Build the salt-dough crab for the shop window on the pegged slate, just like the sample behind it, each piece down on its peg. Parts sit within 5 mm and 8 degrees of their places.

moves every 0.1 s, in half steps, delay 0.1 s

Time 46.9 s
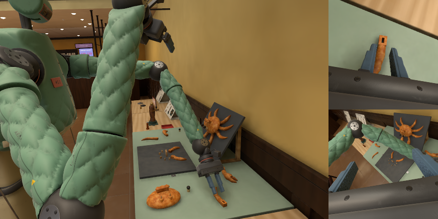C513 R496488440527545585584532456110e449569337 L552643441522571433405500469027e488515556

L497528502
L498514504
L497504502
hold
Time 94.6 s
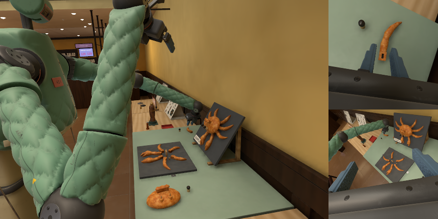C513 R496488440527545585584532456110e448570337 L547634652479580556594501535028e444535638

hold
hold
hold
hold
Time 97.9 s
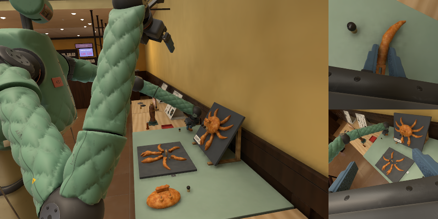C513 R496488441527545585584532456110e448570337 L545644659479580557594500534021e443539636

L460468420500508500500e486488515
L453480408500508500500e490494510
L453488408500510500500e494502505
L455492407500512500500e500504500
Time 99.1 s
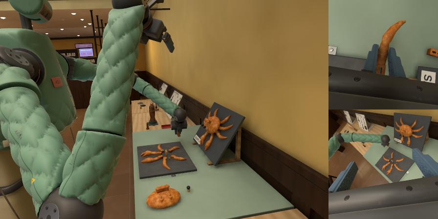C513 R496487440527545585584532456110e448570337 L519634606494580560599500510020e435534646

L452492406498510501500e526516474
L453490408498510501500e528518470
L454492410500510500500e531518468
L461498425500506500500
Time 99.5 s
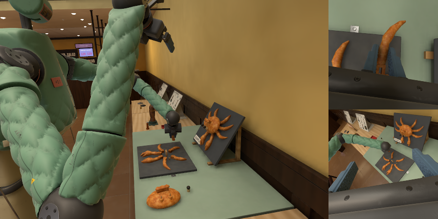C513 R496487440527545585584532456110e448570337 L509632586499580560600500502020e438536642

L470504445501504502500
L482512468
L493516490
L497510500
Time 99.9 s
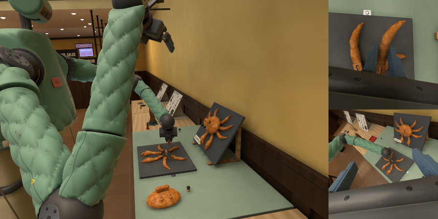C513 R496488440527545585584532456110e449570337 L502633571502579561600500497020e442539638

hold
hold
hold
hold
hold
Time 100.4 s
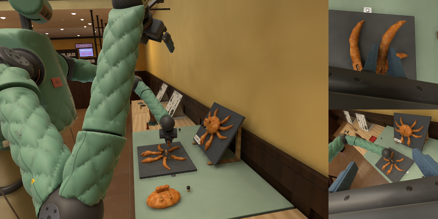C513 R496487440527545585584532456110e448570337 L502635570502580561600500497020e442540637

L497498502
L498498504
hold
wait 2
L488506501
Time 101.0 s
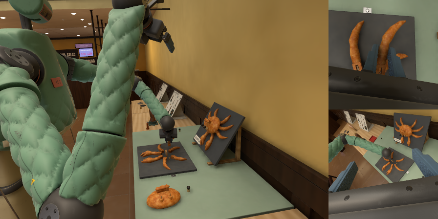C513 R496488440527545585584532456110e448570337 L502635571502580561600500497020e442540637

L478514501
L472522503498502501500
L475522503
L482518503
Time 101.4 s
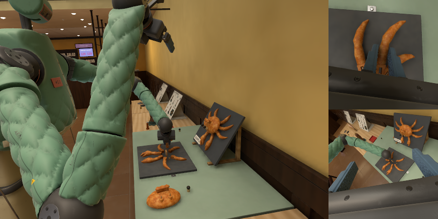C513 R496488440527545585584532456110e449570337 L498639571502580560600501496020e441542638

L491512501
hold
hold
hold
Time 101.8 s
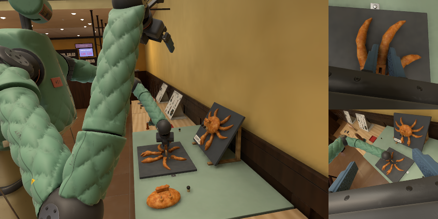C513 R496488440527545585584532456110e448570337 L496641571502580560600501496020e440543638

hold
L498498501
L498500501
L497504500
L497506500
L498508501
L498510501
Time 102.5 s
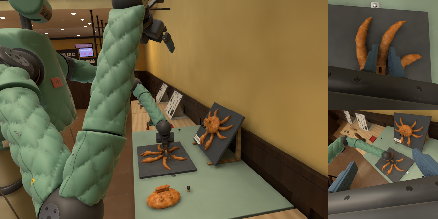C513 R496488440527545585584532456110e449570337 L496642571502580560600501496020e440544638

L498510501
L498510501
L498508501
L498504501499500498500
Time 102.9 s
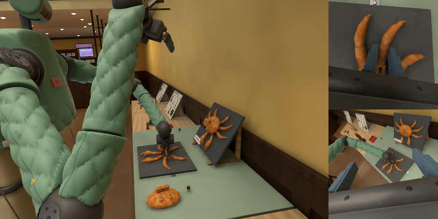C513 R496488440527545585584532456110e448570337 L496645571502580560600501496020e440545637

hold
hold
hold
L497498500500500500507
hold
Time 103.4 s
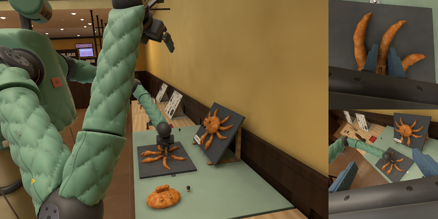C513 R496488440527545585584532456110e448570337 L496646571502580560600500496020e440545637

hold
hold
L498488501
L498474501
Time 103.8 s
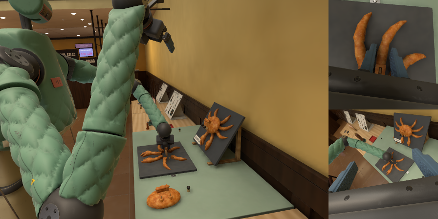C513 R496488440527545585584532456110e448570337 L496646571502580560600501496027e440546637

L508460511502508499500e506474505
L527450527502522499500e504460512
L544454544503536500500e496450522
L557472558504546499500e490454524
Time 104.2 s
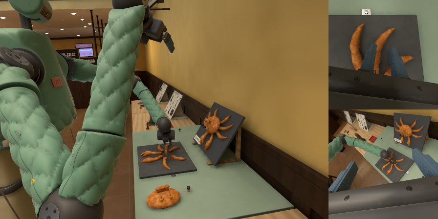C513 R496488440527545585584532456110e448570337 L501637574509580560599500485027e439540640

L564486562503554498500e486458525
L562494559503554498500
L557496555505556496500
L556498553505556496500
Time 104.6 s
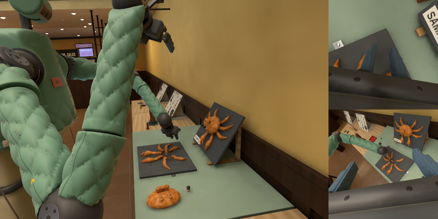C513 R496488440527545585584532456110e448570337 L513635585529578556588500453027e435530647

L553496550502554496500
L552496549502556496500
L551496550502556496500e470476524
L552496551502556496500e474472522
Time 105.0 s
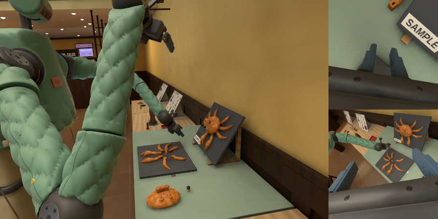C513 R496487440527545585584532456110e448570337 L526635598553575539558501418027e427524654

L553496550501556494500e476480518
L559496554501556494500e481482514
L560498556499556496500e495480506
L563496556498556494500e510476497
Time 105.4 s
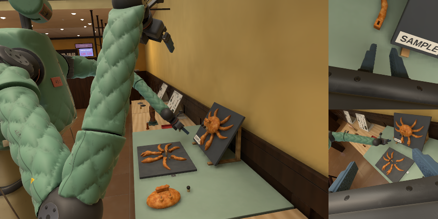C513 R496487440527545585584532456110e448570337 L537635608565574518525501403027e420518659

L561496557499552496500
L553494550499540496500
L542494538498528497500
L526494526499518498500
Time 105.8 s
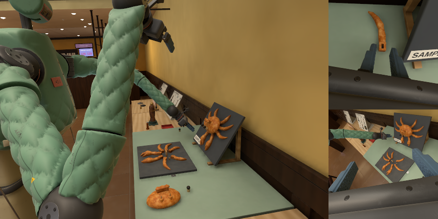C513 R496487441527545585584532456110e448570337 L551635619570571492489500401027e422512659

L513492511
L502496503502502499500
hold
L497496500500500500500
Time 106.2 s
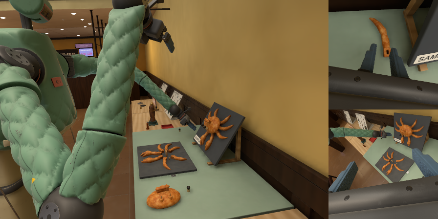C513 R496487441527545585584532456110e448570337 L555634623569571486480500402027e425510657

hold
hold
L511504492500500500509
L528512485
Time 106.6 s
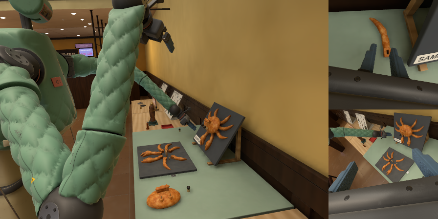C513 R496487441527545585584532456110e448570337 L555634623569571486480500402027e425510657

L544526476500502500500
L552540473
L536548479
L514546492
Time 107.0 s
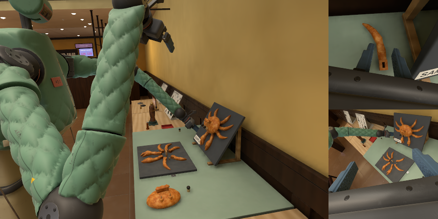C513 R496487441527545585584532456110e448570337 L564640619569571485479500402036e434515650

L500534500
L494518499
L496506498
hold
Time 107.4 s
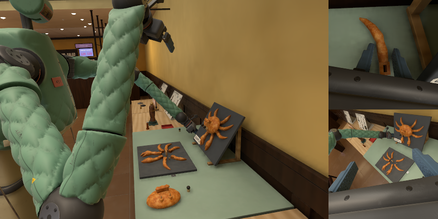C513 R495487441527545585584532456110e448569337 L566649618569571485479500402036e436522648

L498498497
hold
hold
hold
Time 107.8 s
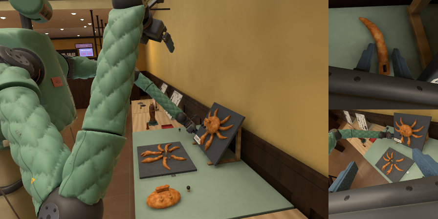C513 R496488440527545585584532456110e448570337 L566649618569571485479500402036e436523647

hold
L496496498
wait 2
L498498497500500500497
hold
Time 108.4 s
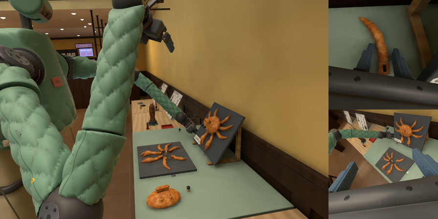C513 R496487441527545585584532456110e448570337 L566649618569571485479500402036e436523647

hold
L497496500500500500497
hold
L497496500500500500497
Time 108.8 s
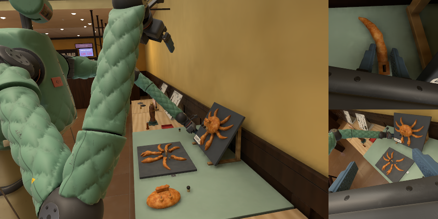C513 R496487440527545585584532456110e448570337 L566649618569571485479500402030e436523647

hold
L496496498500500500497
hold
L499498498500500500497
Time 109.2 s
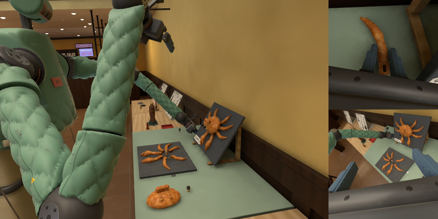C513 R496487441527545585584532456110e448570337 L566649618569571485479500402025e436523647

L499498498
L496498498500500500497
L496498498
L497498500500500500497
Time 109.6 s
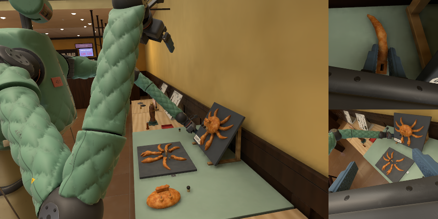C513 R496487440527545585584532456110e448570337 L566649618569571485479500402021e436523647

hold
L499498498500500500497
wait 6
L497484500
L496468498
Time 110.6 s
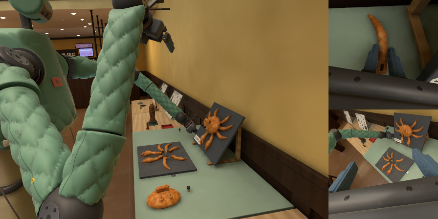C513 R496487440527545585584532456110e448570337 L566648618569571485479500402020e436523647

L492446499500506500500
L482430498500512500500
L453430500500516500500
L421444500501520502500
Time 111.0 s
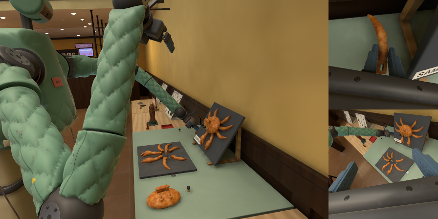C513 R496487441527545585584532456110e448570337 L563637618568570481474500403020e435513650

L400466501500524500500
L396482496500526500500
L395496487498526501500
L400498474498528501500
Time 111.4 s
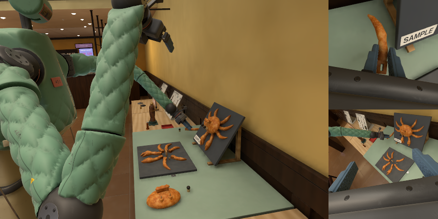C513 R495487441527545585584532456110e448570337 L543631617564571470458500409020e422503659

L409500452500530500500
Re505502506 L424498432500532500500e502486499
L440496413501534502500e528486487
Re501502504 L456496401501534502500e544488478
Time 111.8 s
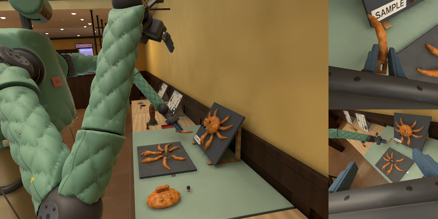C513 R495487441527545585584532456110e448570337 L526631609557571459441500419020e413500664

Re505502504 L468498395498532501500e558492471
L476498394498532501500e567496464
Re506504508 L480496396500532500500e568494461
L478496395500532500500
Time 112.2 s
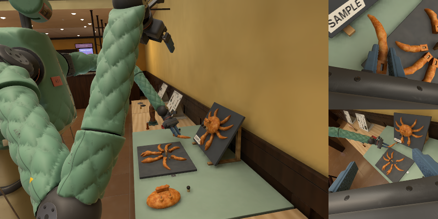C513 R496487441527545585584532456110e448569337 L519631585544571445422500438020e421497660

L474502395500530500500
L481492395500528500500
L478496398501526502500
L477496393500526500500
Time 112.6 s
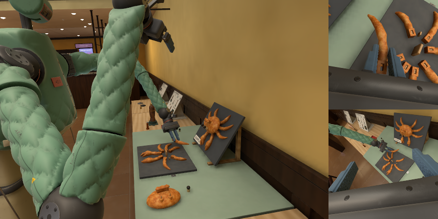C513 R496487441527545585584532456110e448570337 L514632562531571437410500456020e432496652

L478498395498524501500e573502440
L479500399498522501500
L484510420500518500500
L486522446500512500500
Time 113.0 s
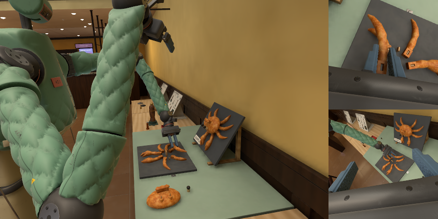C513 R496488440527545585584532456110e448570337 L511632543520571433404499470020e446495641

L492522471
L495516494
L497510502
hold
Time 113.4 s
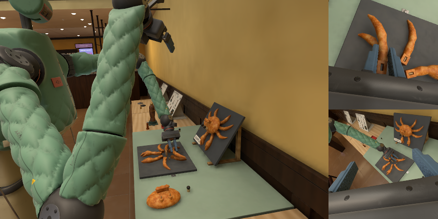C513 R496488440527545585584532456110e448570337 L509637535516571432403499476020e450499637

hold
hold
hold
hold
hold
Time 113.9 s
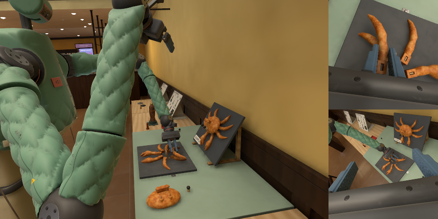C513 R496488440527545585584532456110e448570337 L509637535516571432403499475020e450500637

L500498503
hold
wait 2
L491498491
L486500481
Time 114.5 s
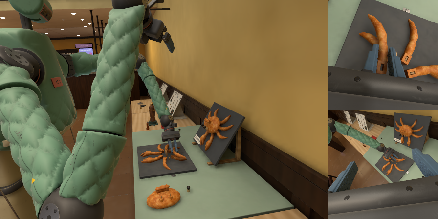C513 R496488440527545585584532456110e448570337 L509637535516571432403499475020e450500637

L478504466
L474506457
L475506459
L482506471
